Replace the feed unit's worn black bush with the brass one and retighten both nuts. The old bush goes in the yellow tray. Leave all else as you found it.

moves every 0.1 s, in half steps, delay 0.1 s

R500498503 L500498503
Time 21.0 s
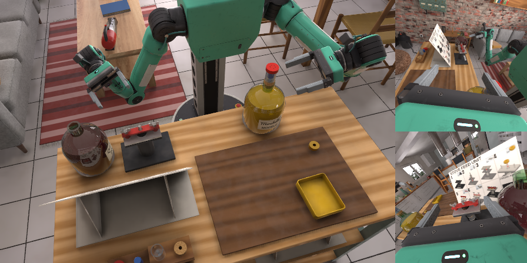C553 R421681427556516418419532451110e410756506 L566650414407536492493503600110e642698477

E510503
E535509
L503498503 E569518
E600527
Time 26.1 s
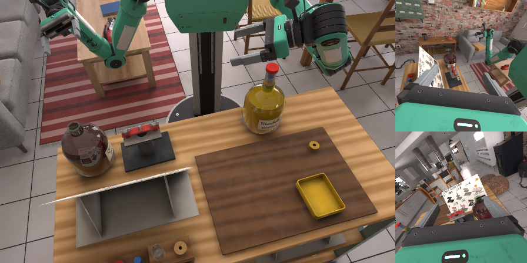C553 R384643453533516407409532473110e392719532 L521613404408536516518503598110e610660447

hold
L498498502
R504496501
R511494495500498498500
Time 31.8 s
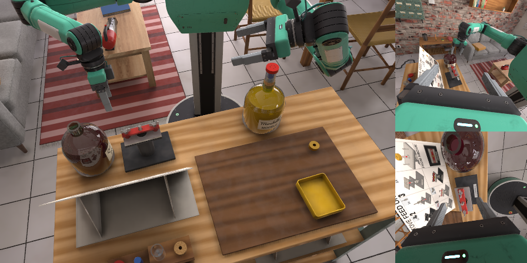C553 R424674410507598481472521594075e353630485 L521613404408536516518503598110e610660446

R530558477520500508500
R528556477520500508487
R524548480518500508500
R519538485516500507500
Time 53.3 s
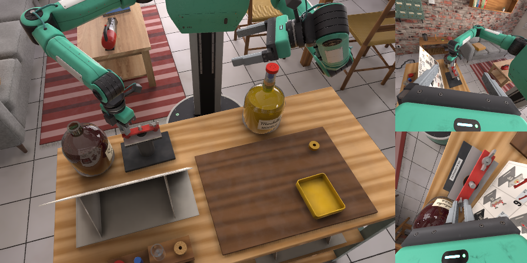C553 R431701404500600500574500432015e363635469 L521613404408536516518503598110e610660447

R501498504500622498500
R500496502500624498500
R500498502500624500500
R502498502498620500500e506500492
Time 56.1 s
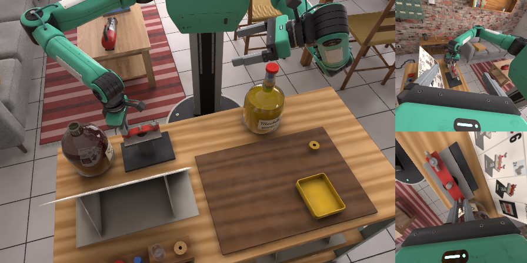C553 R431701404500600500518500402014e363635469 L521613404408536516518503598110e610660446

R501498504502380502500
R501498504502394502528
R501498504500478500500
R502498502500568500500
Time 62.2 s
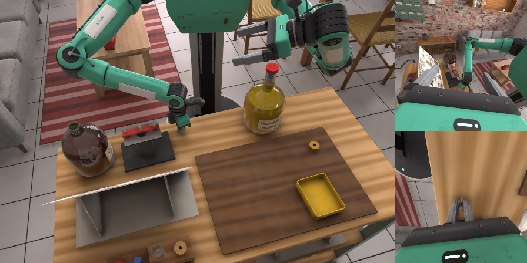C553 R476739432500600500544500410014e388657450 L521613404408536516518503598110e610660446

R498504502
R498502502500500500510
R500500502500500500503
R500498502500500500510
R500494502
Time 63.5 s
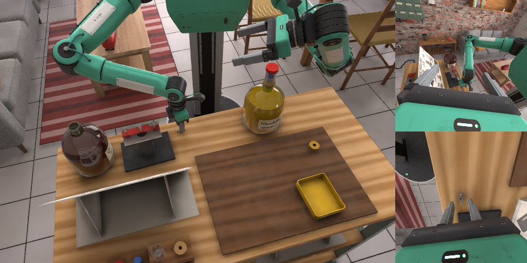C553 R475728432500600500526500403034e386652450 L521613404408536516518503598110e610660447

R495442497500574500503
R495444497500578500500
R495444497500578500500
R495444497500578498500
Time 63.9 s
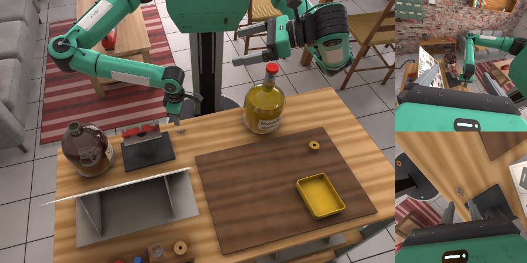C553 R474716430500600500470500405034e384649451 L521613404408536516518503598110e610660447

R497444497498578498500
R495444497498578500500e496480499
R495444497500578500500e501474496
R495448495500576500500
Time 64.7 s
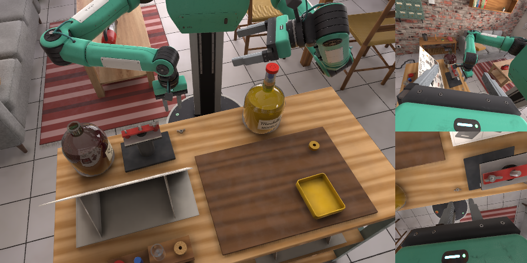C553 R471695427500600500401500489040e381642452 L521613404408536516518503598110e610660446

R479472482500578500500
R477480479500578500500e491488506
R474486477500578500500
R471490474500578500500
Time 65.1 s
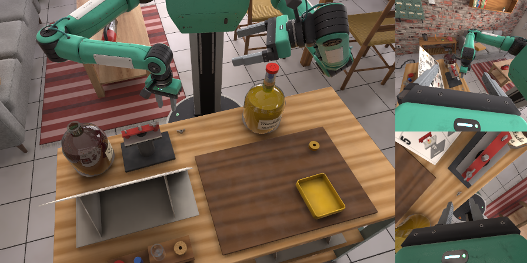C553 R466691422500600500411500545040e378640454 L521613404408536516518503598110e610660447

R469496472500578500500
R466502469498578500500
R464506467498574500500
R469508472500564500500
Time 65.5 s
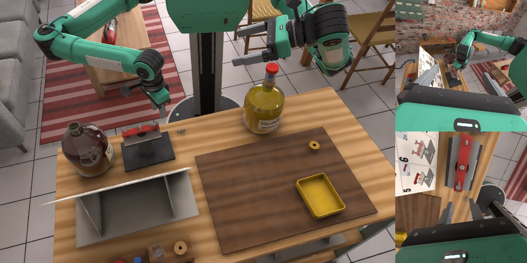C553 R459691415500600500450500586040e375641456 L521613404408536516518503598110e610660447

R475506479500550500500
R487502489498528500500
hold
hold
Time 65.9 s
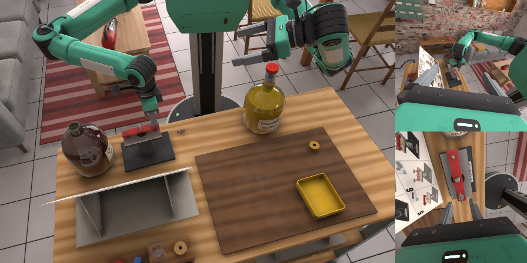C553 R456692412500600500472500596040e374642457 L521613404408536516518503598110e610660447

hold
R500498502
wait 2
R498512502
R498526502e502506500
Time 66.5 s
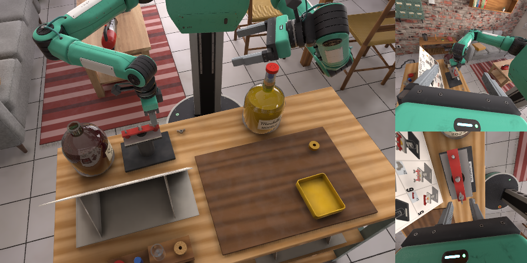C553 R456692412500600500471500596040e374642458 L521613404408536516518503598110e610660447

R498532502
R498528502
R499526504
R500520502500502500460
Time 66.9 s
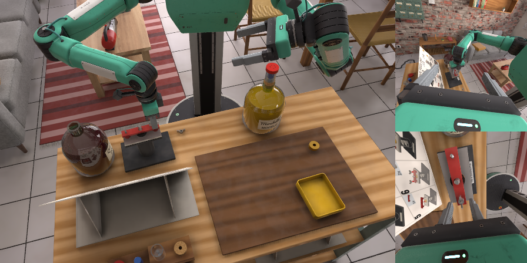C553 R455699412500600500471500596040e374644458 L521613404408536516518503598110e610660447

R500512502
R500504502500500500500
hold
R500498502500494500500
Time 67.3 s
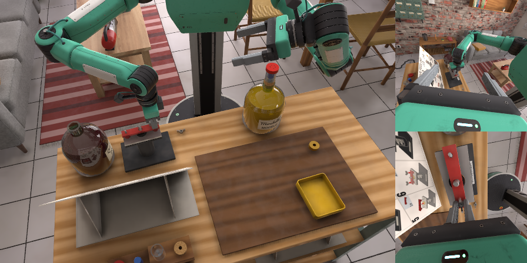C553 R455702412500600500472500596014e374645458 L521613404408536516518503598110e610660447

R500498502500462500500
R500498502500426500500
R500498502500400500500
R500498502500388502500
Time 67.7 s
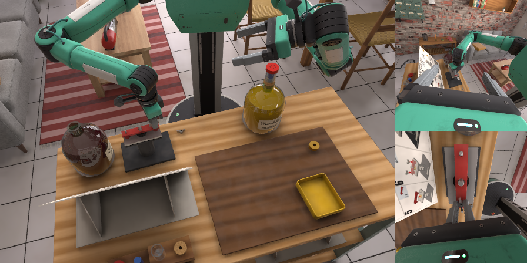C553 R455702412500600500439500579014e374645458 L521613404408536516518503598110e610660447

R500498502500380502500e503490495
R500498502500378502500
R500498502500378500500
R500498502500378502500
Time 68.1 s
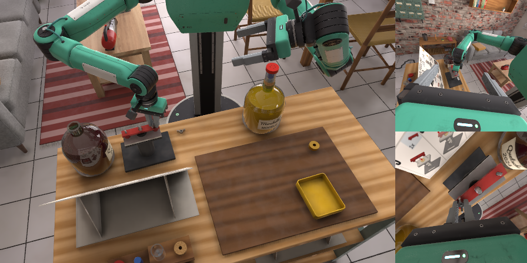C553 R455701412500600500400500504014e374643458 L521613404408536516518503598110e610660447

R500498502500378502500e503488495
R502498502502380502500
R502498502502380502500
R502498502500378500500
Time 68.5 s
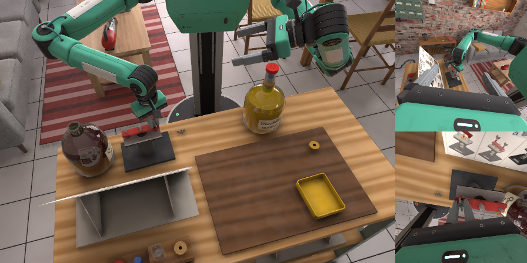C553 R455701412500600500435500424014e374641457 L521613404408536516518503598110e610660447

R502498502500378500500
R502498502500378500500
R502498502500378500500e502492498
R503498503502380500500
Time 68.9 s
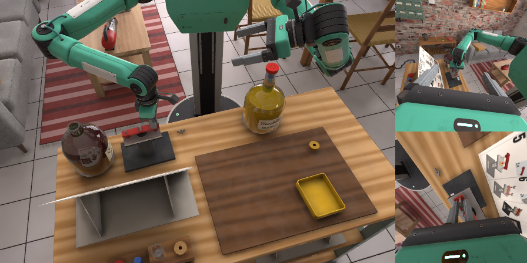C553 R455701412500600500519500402014e374640458 L521613404408536516518503598110e610660447

R503498503502390502500
R503498503500418502528
R503498503500496500500
R500498502500574498500e503500497
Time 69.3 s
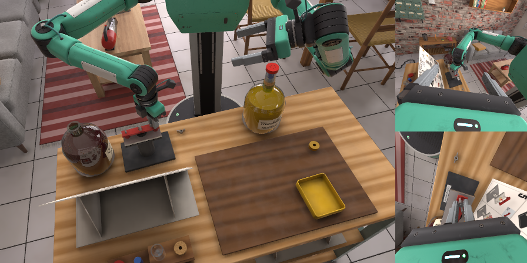C553 R455701412500600500575500434031e374640457 L521613404408536516518503598110e610660447

R498498502500614498500
R498498502500622500500
R500498502500622500500
R500498502500622500500
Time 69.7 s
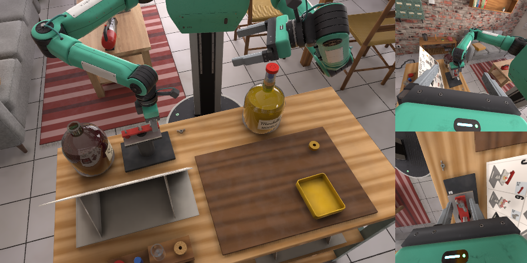C553 R455701412500600500504500400042e374640458 L521613404408536516518503598110e610660447

R500498502498622500500e503504497
R500498502498622500500
R502498502498620498500
R501500504500622498500
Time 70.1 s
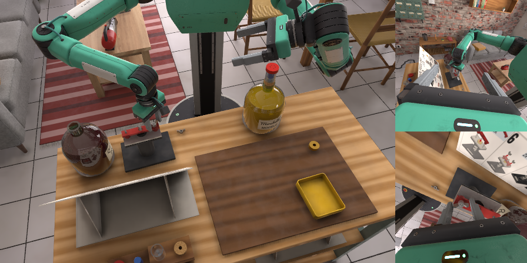C553 R455701412500600500424500435042e374642458 L521613404408536516518503598110e610660447

R501498504500622500500e503504497
R500498502500622500500
R500498502498622500500
R500500502498620500496
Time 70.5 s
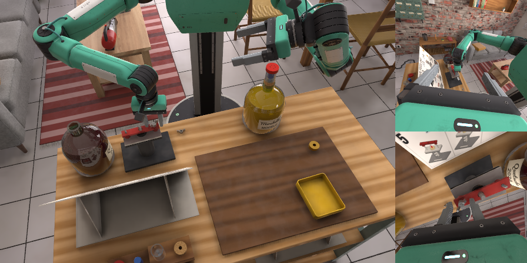C553 R455701412500600500402500519042e374643458 L521613404408536516518503598110e610660447

R500498502500620500500e503506497
R500498502500604498462
R500498502500522500500
R500498502500432500500
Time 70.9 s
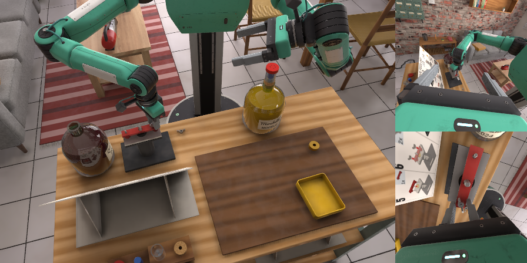C553 R455701412500600500442500582014e374644458 L521613404408536516518503598110e610660447

R500498502500388500500
R500498502500378502500e503488495
R500498502500378502500
R500498502500378500500
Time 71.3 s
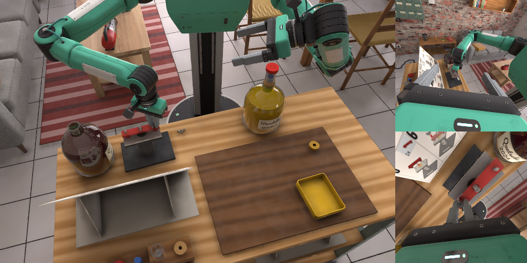C553 R455701412500600500401500515014e374643458 L521613404408536516518503598110e610660447

R500498502500378500500
R500498502500378500500
R502498502500380502500e503492495
R502498502500378502500
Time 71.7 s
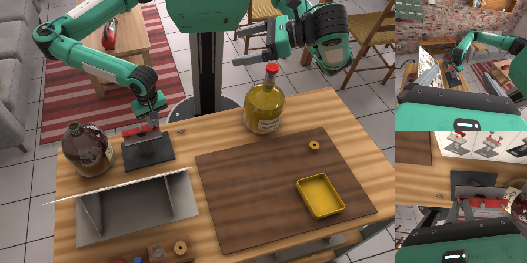C553 R455701412500600500426500432014e374641458 L521613404408536516518503598110e610660447

R502498502500378502500
R502498502500378500500
R502498502502378500500e505492495
R503498503502378500500
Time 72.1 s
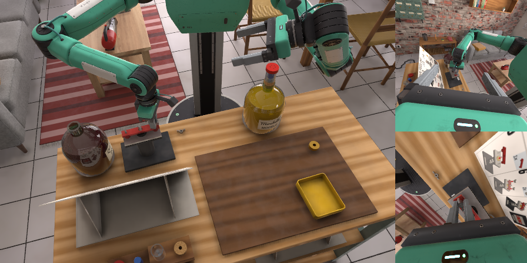C553 R455701412500600500507500400014e374640458 L521613404408536516518503598110e610660447

R503498503500378502500
R503498503500386502500
R503498503500428500500
R503498503500474500500
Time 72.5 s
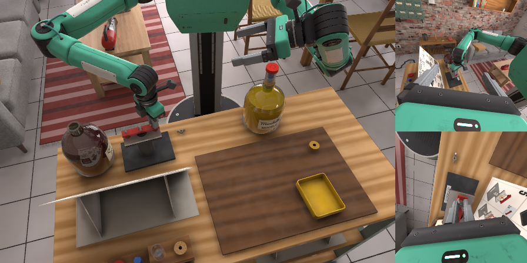C553 R455701412500600500579500438014e374639457 L521613404408536516518503598110e610660447

hold
hold
R503498503500550500528e502498498
R503498503500600500500
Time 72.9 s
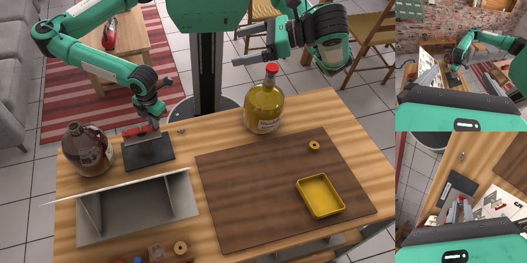C553 R455701412500600500580500440014e374639457 L521613404408536516518503598110e610660447

R500498502500622498500
R498498502500622498500
R498498502500620500500e503504497
R500498502500622500500
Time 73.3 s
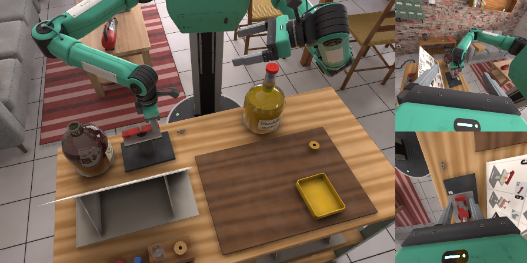C553 R455701412500600500504500400042e374640458 L521613404408536516518503598110e610660447

R502498502498622500500
R500500502498620500500
R500498502498622498500e500504500
R500498502500622498500
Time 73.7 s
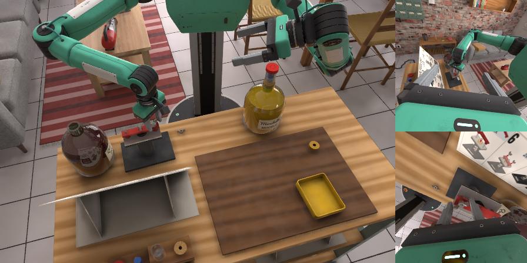C553 R455701412500600500425500434042e374642458 L521613404408536516518503598110e610660447

R501498504500622500500
R501498504500622500500
R500498502498622500500e505508497
R500498502498620500496
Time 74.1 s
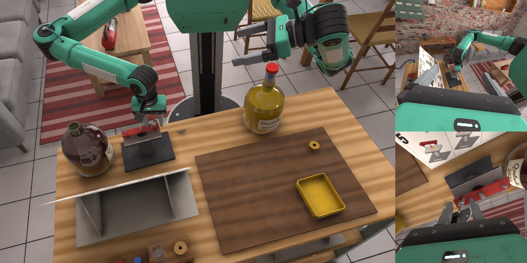C553 R455701412500600500402500519042e374643458 L521613404408536516518503598110e610660447

R500498502500620500500
R500498502500606500462e503504497
R500498502500524500500
R500498502500432500500
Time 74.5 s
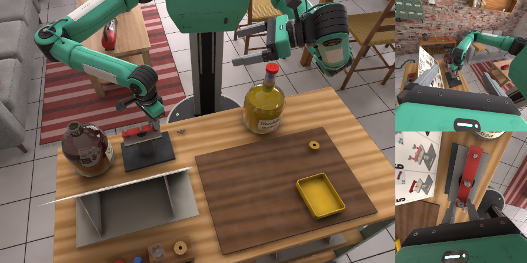C553 R455701412500600500443500582015e374644458 L521613404408536516518503598110e610660447

R500498502500386500500
R500498502500378500500
R500498502500378500500e505492495
R500498502500378502500
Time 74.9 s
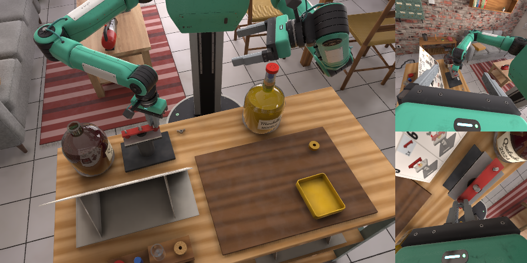C553 R455701412500600500401500515014e374643458 L521613404408536516518503598110e610660447

R500498502500378502500
R500498502500378502500
R500498502500380500500e505488495
R500498502500378500500
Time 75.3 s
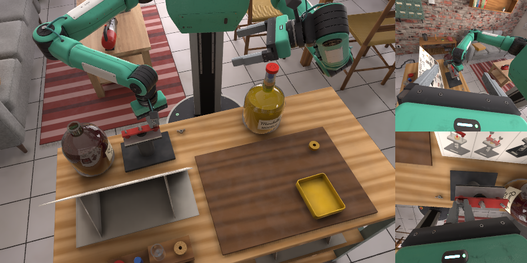C553 R455701412500600500427500432014e374641458 L521613404408536516518503598110e610660447

R500498502500378502500
R500498502500380502500
R500498502500380502500
R500498502500378500500
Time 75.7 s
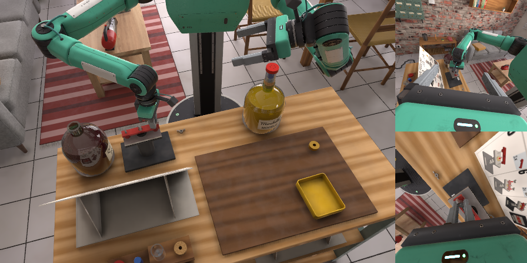C553 R455701412500600500507500400014e374640458 L521613404408536516518503598110e610660447

R500498502500378500500e502492498
R501498504500394502528
R501498504500478502500
R500498502500568500500
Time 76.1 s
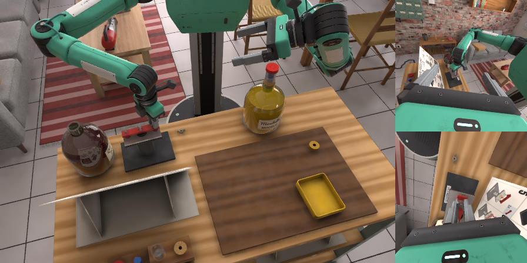C553 R455701412500600500575500434037e374639458 L521613404408536516518503598110e610660447

R500498502500612498500
R500498502500622498500e505506497
R500498502500622500500
R500498502500622500500
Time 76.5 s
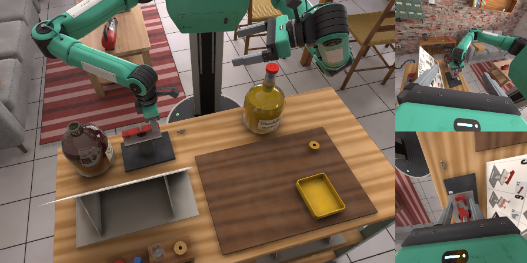C553 R455701412500600500504500400042e374640458 L521613404408536516518503598110e610660447

R500498502498622500500e503506497
R500498502498622500500
R502498502498620498500
R500498502500622498500e502508500
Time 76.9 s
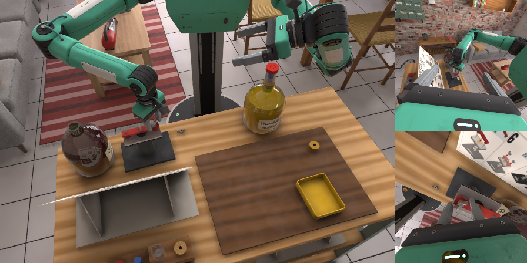C553 R455701412500600500424500435042e374642458 L521613404408536516518503598110e610660447

R501498504500622500500
R501498504500622500496
R500500502498622500500e503506497
R500498502498606500462
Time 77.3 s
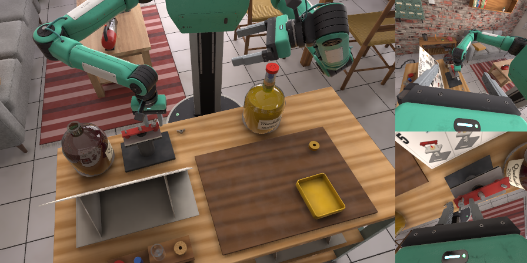C553 R455701412500600500402500519038e374643458 L521613404408536516518503598110e610660447

R500498502500522500500
R500498502500432500500
R500498502500386500500
R500498502500378502500e503488495
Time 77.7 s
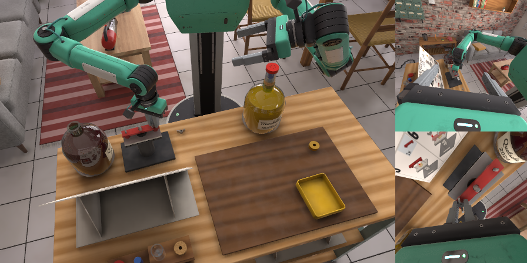C553 R455701412500600500401500516014e374643458 L521613404408536516518503598110e610660447

R500498502500378502500
R500498502500378502500
R500498502500378502500
R500498502500378502500
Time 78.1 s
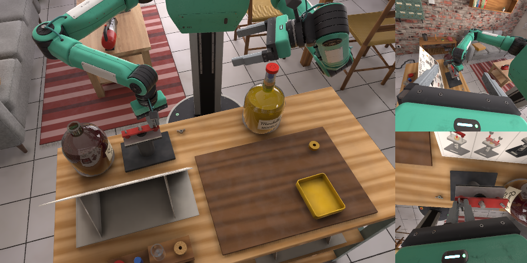C553 R455701412500600500426500432014e374641458 L521613404408536516518503598110e610660447

R500498502500378502500
R500498502502378500500e505490495
R500498502502378500500
R500498502500378502500
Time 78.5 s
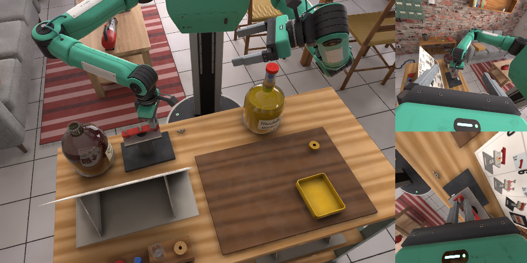C553 R455701412500600500508500400014e374639458 L521613404408536516518503598110e610660447

R500498502500380502500
R500498502500388502500
R500498502500428500500
R500498502500472500500
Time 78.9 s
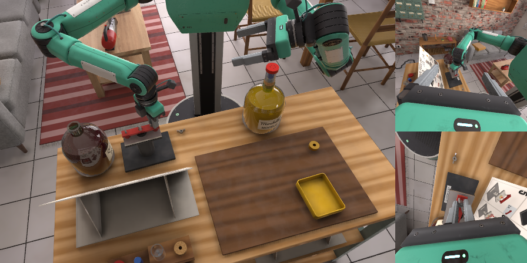C553 R455701412500600500579500438014e374639458 L521613404408536516518503598110e610660447

hold
hold
R500498502500550500528e502496498
R500498502500600500500
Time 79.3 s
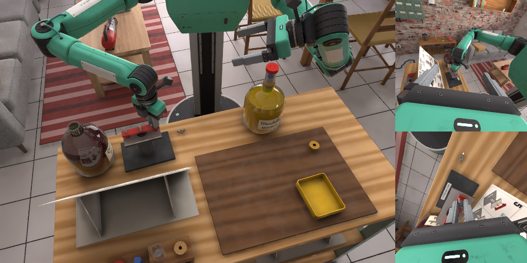C553 R455701412500600500580500440014e374639458 L521613404408536516518503598110e610660447

R501498504500622500500
R501500504500622498500
R500498502498622498500
R500498502498620500500e503504497
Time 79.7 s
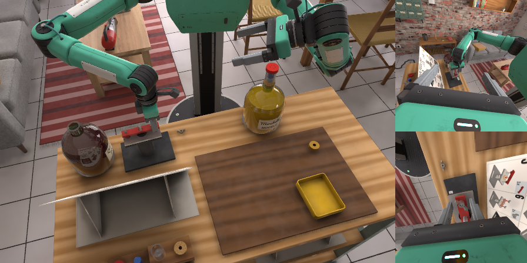C553 R455701412500600500504500400042e374641458 L521613404408536516518503598110e610660447

R500498502500620500500
R502498502500622498500
R500500502500622500500e503506497
R500498502498622500500
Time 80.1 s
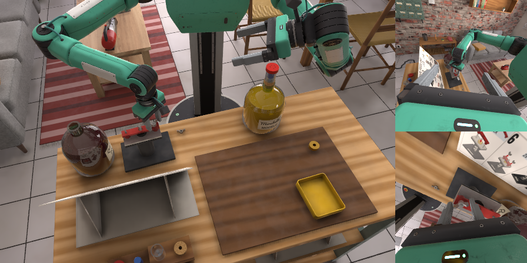C553 R455701412500600500424500435042e374642458 L521613404408536516518503598110e610660447

R500496502498620500500
R501498504500620500500
R501498504500622500500e503506497
R500500502498622500496
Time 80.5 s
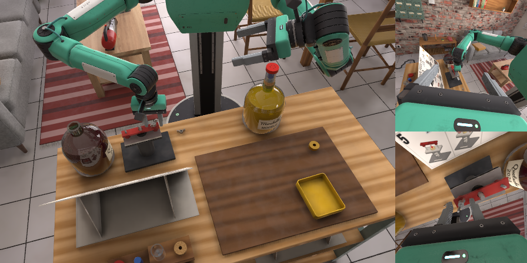C553 R455701412500600500402500518042e374643458 L521613404408536516518503598110e610660447

R500498502498622500500
R500498502500604498460
R500498502500522500462e502496498
R500498502500432500500
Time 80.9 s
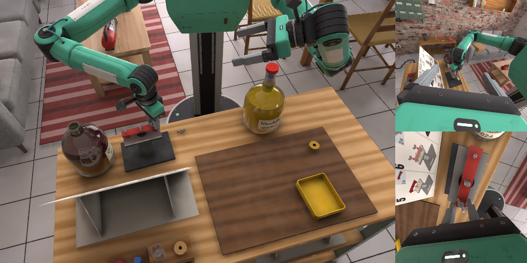C553 R455701412500600500442500582014e374644458 L521613404408536516518503598110e610660447

R500498502500386502500
R500498502500378502500
R500498502500378500500
R500498502500380500500
